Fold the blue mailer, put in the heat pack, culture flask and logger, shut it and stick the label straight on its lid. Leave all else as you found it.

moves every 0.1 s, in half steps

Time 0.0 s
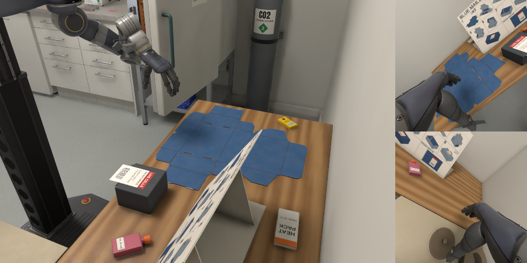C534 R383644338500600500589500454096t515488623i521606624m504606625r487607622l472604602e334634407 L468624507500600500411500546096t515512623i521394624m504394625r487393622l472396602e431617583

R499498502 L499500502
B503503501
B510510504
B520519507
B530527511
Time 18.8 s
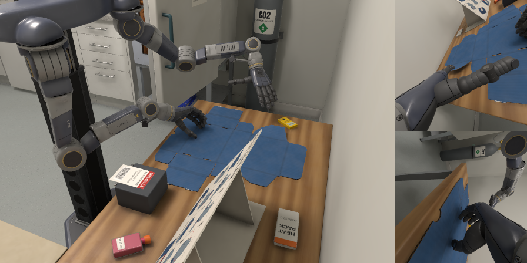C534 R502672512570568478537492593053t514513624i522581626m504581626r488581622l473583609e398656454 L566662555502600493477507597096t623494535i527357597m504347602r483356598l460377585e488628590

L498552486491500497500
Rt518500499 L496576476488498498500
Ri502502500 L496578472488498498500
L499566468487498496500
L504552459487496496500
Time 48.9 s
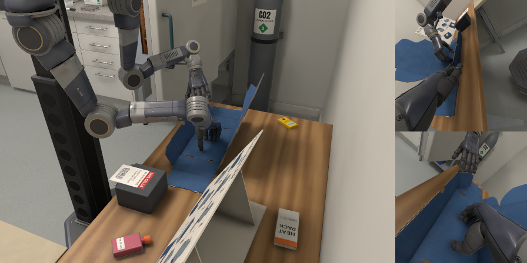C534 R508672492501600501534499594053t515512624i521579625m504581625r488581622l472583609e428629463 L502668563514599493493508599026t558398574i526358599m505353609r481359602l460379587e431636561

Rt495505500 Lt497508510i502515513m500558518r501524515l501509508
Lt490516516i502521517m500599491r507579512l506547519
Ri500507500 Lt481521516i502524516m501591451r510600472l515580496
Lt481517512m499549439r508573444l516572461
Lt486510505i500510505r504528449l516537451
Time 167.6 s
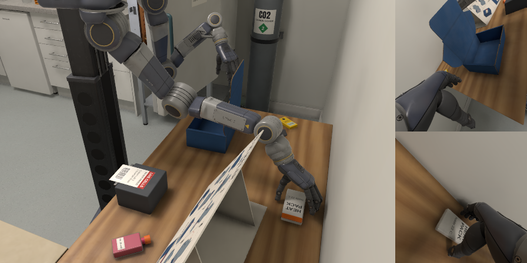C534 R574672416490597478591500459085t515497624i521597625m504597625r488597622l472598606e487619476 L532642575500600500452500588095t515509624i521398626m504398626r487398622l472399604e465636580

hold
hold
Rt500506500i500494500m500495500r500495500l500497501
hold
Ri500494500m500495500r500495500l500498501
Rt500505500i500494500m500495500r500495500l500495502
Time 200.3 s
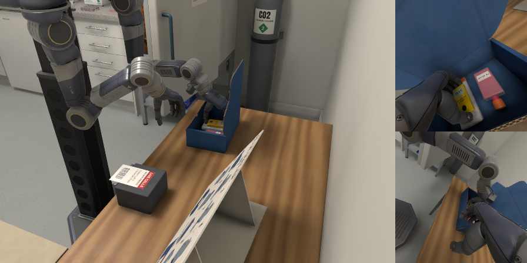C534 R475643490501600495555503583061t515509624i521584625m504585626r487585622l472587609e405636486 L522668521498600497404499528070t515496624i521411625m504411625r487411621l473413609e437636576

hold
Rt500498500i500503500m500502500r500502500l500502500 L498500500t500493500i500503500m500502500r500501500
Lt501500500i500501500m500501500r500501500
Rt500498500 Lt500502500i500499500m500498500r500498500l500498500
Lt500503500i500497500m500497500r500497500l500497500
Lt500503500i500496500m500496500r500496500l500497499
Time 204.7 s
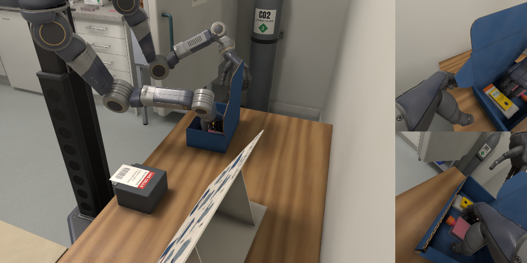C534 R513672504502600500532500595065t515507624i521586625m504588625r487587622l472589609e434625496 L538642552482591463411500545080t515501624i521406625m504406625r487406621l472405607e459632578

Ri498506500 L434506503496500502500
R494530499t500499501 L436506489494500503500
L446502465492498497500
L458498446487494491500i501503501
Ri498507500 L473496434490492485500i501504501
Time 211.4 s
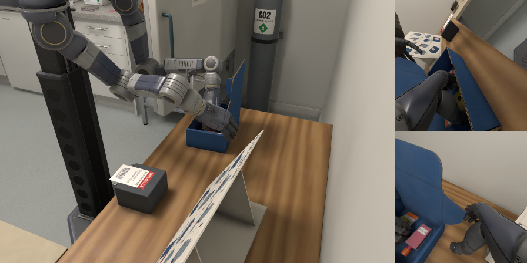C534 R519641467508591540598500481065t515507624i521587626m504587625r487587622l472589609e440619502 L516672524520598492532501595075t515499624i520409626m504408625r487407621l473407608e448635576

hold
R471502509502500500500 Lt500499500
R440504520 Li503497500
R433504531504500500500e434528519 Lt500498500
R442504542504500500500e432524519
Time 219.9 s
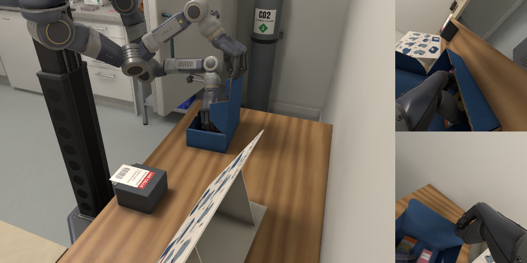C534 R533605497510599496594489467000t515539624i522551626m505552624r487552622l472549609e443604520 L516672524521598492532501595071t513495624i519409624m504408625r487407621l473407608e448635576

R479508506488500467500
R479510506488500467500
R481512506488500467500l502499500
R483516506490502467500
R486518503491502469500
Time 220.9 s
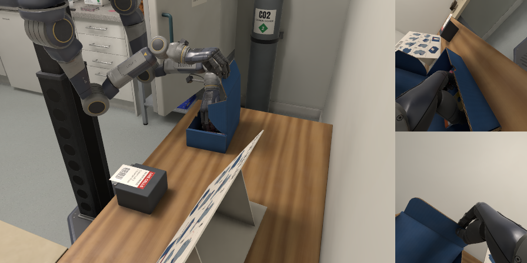C534 R525608501567570476566429478000t515541624i519553626m505554625r487554622l471551610e410632499 L516672524521597492532501595071t513495624i519409624m504408625r487407621l473407608e448635576

R498548498491502469500
R498550498491500469500
R498554498491500469500
R500562498491500469500
R502564498491500471500
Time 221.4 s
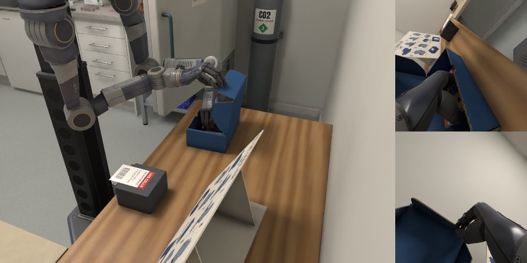C534 R523618501585543470541410486000t516540624i522553626m504553625r488553622l472548609e401636484 L516672524521598492532501595073t513497624i519409624m504408625r487407621l473407608e448635576

R504544500494498483500t502523490i498484493r500498499
hold
hold
R506514501i494483493r500499500
Rt499519492i494486494m500496498 Li502499501
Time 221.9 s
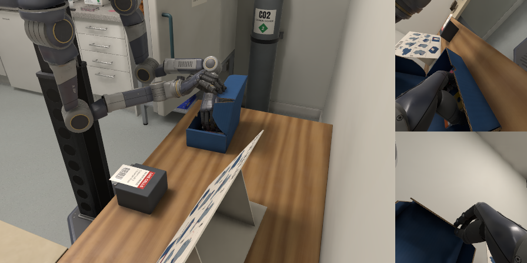C534 R523622500589534469532406489000t518539625i526552626m504554625r487552621l472549609e401636482 L516672524521598492532501595073t513497624i519409624m504408625r487407621l473407608e448635576

R504518504t499506498i498496498m500499499
R502522502500500502500t500499500i502500500m500501500r500500499l500501500
R502524502t501498500i502502500m500502500r500502500l500502500
R500522502500498502500t501498500i502503500m500503500r500504500l500504500
R500518502500498500500t501497500i501503499m500504500r500505500l499505500
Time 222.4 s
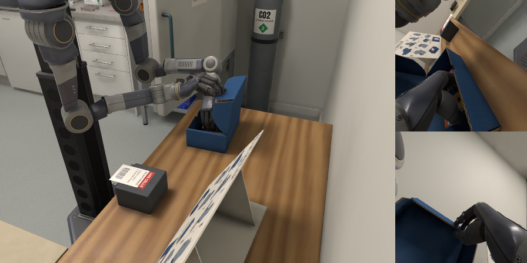C534 R522625501589534469532406489007t518535625i527556627m504557625r487554622l473550609e400636481 L516672524521598492532501595073t513497624i519409625m504408625r487407621l473407608e448635576

R500518502t499490499i500511498m500511499r500511500l499519501
R504520502498500498500t498489499i496515497m500513499l499516500
R510522499498500496500t498492499i493516497m500515499r500510500
R518524496500500496500i493511498m500512500r500507500l501507499
R523526492500500496500t499499500i496502501m500505501r501505500l501505500
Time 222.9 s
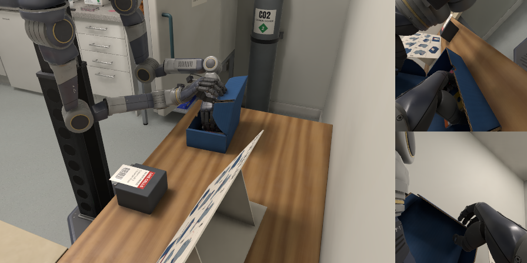C534 R523629501590530469528405490035t516524624i521575623m504575624r487570622l471568609e401636482 L516672524521598492532501595073t513497624i519409625m504408625r487407621l473407608e448635576

R527528489497500494500i499495502m500496501
R529530489497500494500i501494502m500493501r501499499
R529530489498500496500i501494500m500493500r500498499
R529528489500500498500i501495500m500494500r500498500
R519520492i500496500m500494499
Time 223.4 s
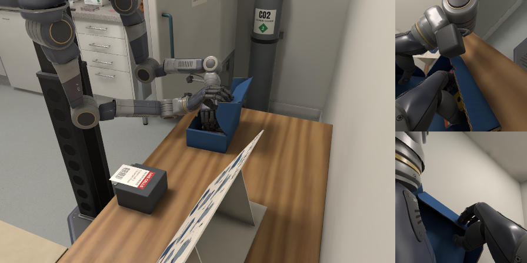C534 R530635499592524468523403492033t515524624i521570625m504573626r488571621l472572609e406635487 L516672524521598492532501595073t513497624i519409625m504408625r487407621l473407608e448635576

R510512497500500500500i500497500m500494499
Rm500493499
Rm500494499
hold
Ri500501500m500495498
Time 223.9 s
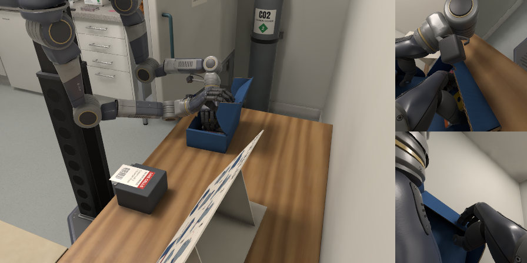C534 R530635499592523468522403492030t515524624i521568625m504570626r488570622l472572609e407635488 L516672524521598492532501595073t513497624i519409625m504408625r487407621l473407608e448635576

Ri500502500m500495498
Rm500495498
R500502498t500496500i500505500m500500499r500504500l500504500
R475484507503500508500t500489500i500511500m500509499r500511500l500511500
R447464516505500514500m500511500
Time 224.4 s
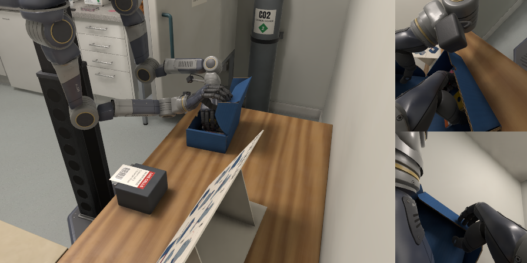C534 R526633500591527468526404491042t515518624i521576626m504573624r488577622l472579610e404636486 L516672524521598492532501595073t514497624i519409625m504408625r487407621l473407608e448635576

R436452521506500519500i500507500m501511500
R438448525509500525500m501508500
R452446525512500533500m500503501
R470444525515502543500m500500501 L500520502
R491442525517502548500e521496566 L498484502
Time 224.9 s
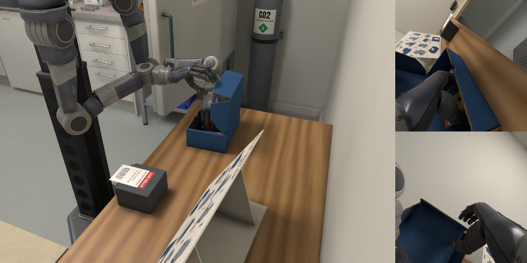C534 R512618507578557473553418481053t515513624i521580625m504582625r488581622l472583609e399637478 L516672524520598493532500595074t514497624i519408625m504408625r487407621l473407608e448635576

R507444525518500552500m500498500 L494444503
R514448523518498552500 L491410509t501501500i501500500
R518454516515498549500 L486404522500500500500
R523470510513498543500 L488420543498500500500
R530486503512500539500 L495442563498500498500
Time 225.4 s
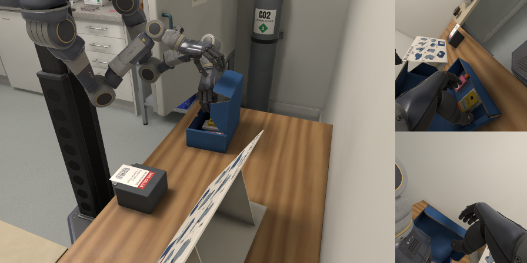C534 R517608512543589485584454471053t515513624i521580625m504581625r488581622l472583609e413627510 L514650532521598494532499595074t515498624i521408625m504408625r487407621l473407608e451635576

R538496494512500535500 L504468578498498498500
R541500490512500533500 L513486587498494502500
R539502490512500533500 L521492580501486510500
R539504492512500533500 L527488568504476516500
R541504490512500533500 L528486557504472518500
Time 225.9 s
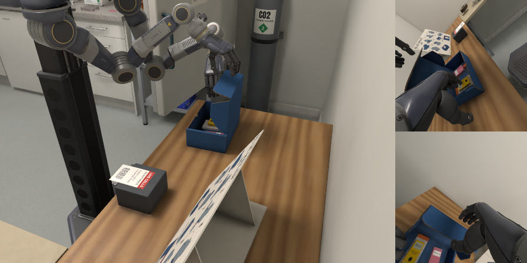C534 R528609511511599496594488468053t515513624i521580625m504581625r488581622l472583609e433610523 L519646553514599496518502598075t515498624i521408625m504408625r487407621l473407608e455634579

R541504490512500533500 L528486553504472520500
R539504490514500533500 L528484553504472520500
R535504490511500529500 L526486552504474518500e535484530
R519500494506500517500 L513492531503484510500e519488528
hold
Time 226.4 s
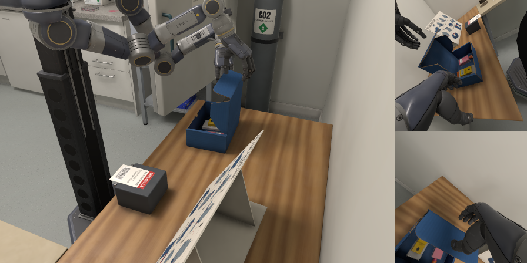C534 R536610510486599504594515468053t515513624i521580625m504581625r488581622l472583609e450593522 L525643565500600500498500600075t515498624i521408625m504408625r487407621l473407608e463630585

R496498498 L496498498
hold
R498500498
hold
R496500500 L498500498
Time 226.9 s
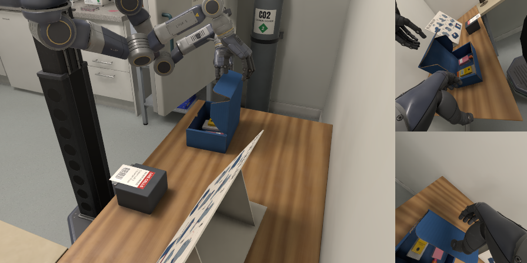C534 R536610509487599504594514468053t515513624i521580625m504581625r488581622l472583609e450593522 L525643565500600500498500600075t515498624i521408625m504408625r487407621l473407608e463630585

R494498499
L496498496
R496498498
hold
hold
R485524506e483514508
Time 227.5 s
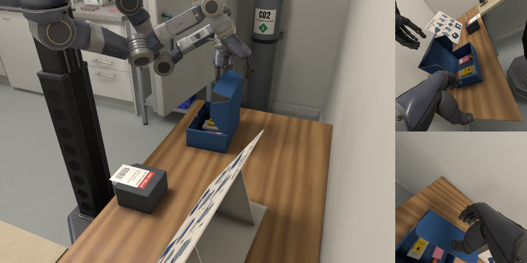C534 R536610509487599504594514468053t515513624i521580625m504581625r488581622l472583609e450594522 L525643565500600500498500600075t515498624i521408625m504408625r487407621l473407608e463630585

R473548509500500498500
R467554512499500494500
R467548510499500492500
R473548507500500500500
R479550506501500506500
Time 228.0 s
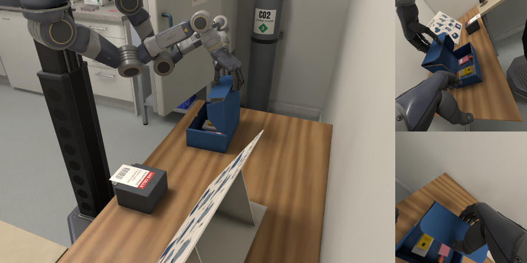C534 R528623512490599504594511468053t515513624i521580625m504581625r488581622l472583609e440605523 L524643565500600500498500600075t515498624i521408625m504408625r487407621l473407608e463630585

R471548507501500506500
R461544512500500500500
R455542515497500488500t499501500
R455544513492500479500
R461544510491500473500e416562469
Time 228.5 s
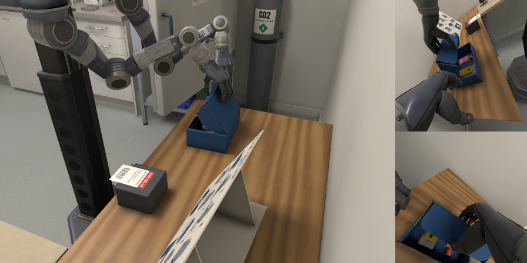C534 R519636516496600501594504467056t515511624i521582625m504582625r488581622l472583609e426617520 L525643565500600500498500600075t515498624i521408625m504408625r487407621l473407608e463630585

R469540509491500471500t500505500i500498500r500495500l500495500e424554462
R480526504494500483500t501509500i500496500m500498500
hold
Rm500497500r500499500
Rt500506499r500499500
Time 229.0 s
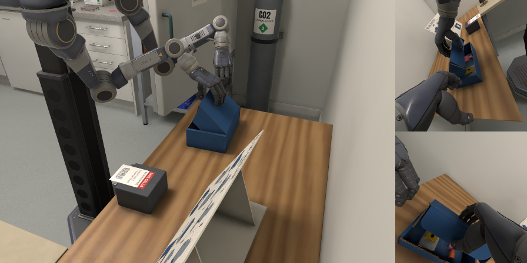C534 R516641517510599497594489468052t515514625i521580625m504581625r488578622l472578609e415625514 L525643565500600500498500600075t515498624i521408625m504408625r487407621l473407608e463630585

Rm500499500
hold
R494510501498500496500t500503500i500498500
R486524503494500483500t500501500i500499500
R479536506491500473500
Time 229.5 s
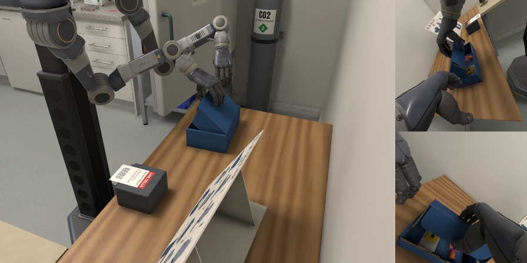C534 R515643517517598494593482468051t515514624i521580625m504581625r488578622l472578609e411627510 L525643565500600500498500600075t515498624i521408625m504408625r487407621l473407608e463630585

R475542509489500469500t500501500i499500500m500500501
R477536508491500473500t500501500
R486522505497500486500t500501500
Ri500499500
Rt501505500i500497500m500497499
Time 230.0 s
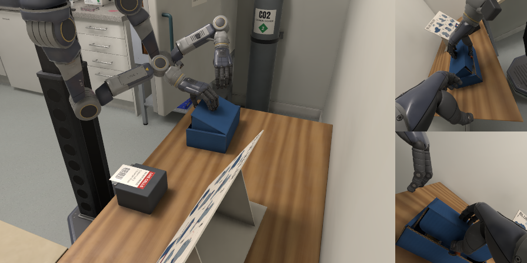C534 R511649518535593488588463470056t515511624i521581625m504582626r488578622l472578609e402633497 L525643565500600500498500600075t515498624i521408625m504408625r487407621l473407608e463630585

Rt501508499i500496500
R494502501503498506500e506500497
R484504502506496519500e514500501
R476508503509492529500e517498504
R478514502509484529500t500503500i500497500m500497500
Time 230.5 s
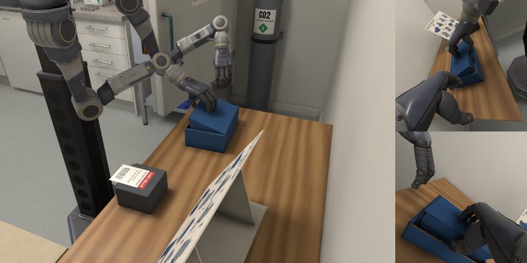C534 R508650519524597493593475472053t515515624i521581626m504583625r488578622l472578609e404633497 L525643565500600500498500600075t515498624i521408625m504408625r487407621l473407608e463630585

R482518500507478525500t500501500i501498500m500497500r500499500
R483524496504476518500i500498500
R489524493503480510500t500502500m500496500l500499500
Rm500497500r500504500l500505500
R496504498500498502500t500498500i500501500m500498500
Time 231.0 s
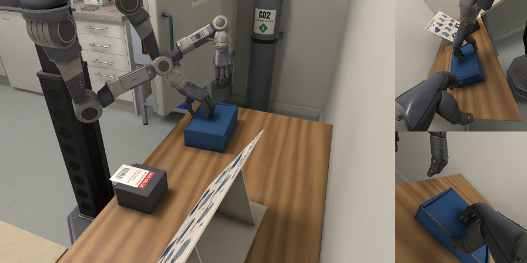C534 R505655519511599499599489488050t515516624i521580626m504582625r488577622l472578609e405634495 L525643565500600500498500600075t515498624i521408625m504408625r487407621l473407608e463630585

hold
hold
hold
hold
R498498498500500500500m500497500
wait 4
R498500500
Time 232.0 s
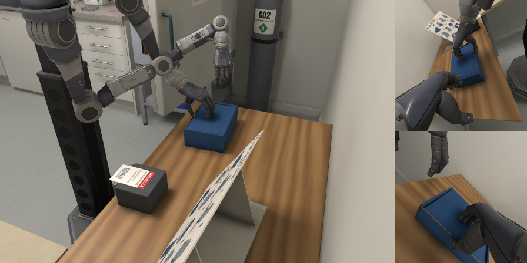C534 R505655519511599499599489488052t515513624i521581626m504580625r488581622l472583609e405634494 L525643565500600500498500600075t515498624i521408625m504408625r487407621l473407608e463630585

R496502502m501500500
hold
hold
hold
R498462498 L503494451502480500500
R498430498 L508488405506460501500
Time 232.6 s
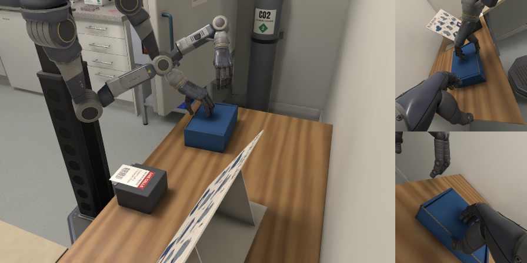C534 R505652519511599498599489488052t515513624i521581626m505580625r488581622l472583609e405634496 L525643561500600500492500600075t515498624i521408625m504408625r487407621l473407608e462631584

R498446498m499501500 L508484389508454501500
R498482498 L509486396506456501500
L503492435502472500500
L500496478
R498498500
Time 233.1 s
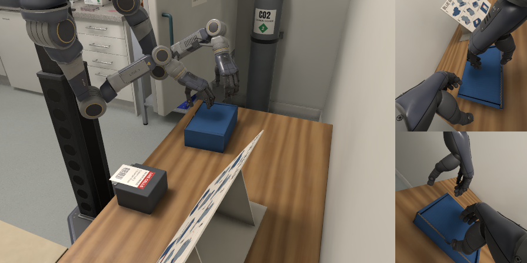C534 R505645519511599499599489488052t515513624i521581626m504581625r488581622l472583609e407633499 L527640540498600505462495592075t515498624i521408625m504408625r487407621l473407608e461632578

L498498502
hold
hold
hold
R496498498 L496498500
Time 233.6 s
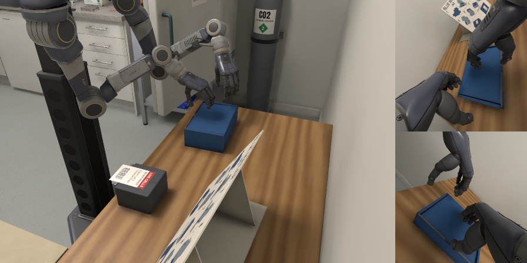C534 R505645519511599499599489488052t515513624i521581626m504581625r488581622l472583609e407632499 L527640541498600505463495593075t515498624i521408625m504408625r487407621l473407608e461632578

hold
hold
hold
B499500500
B493502500
B480504500
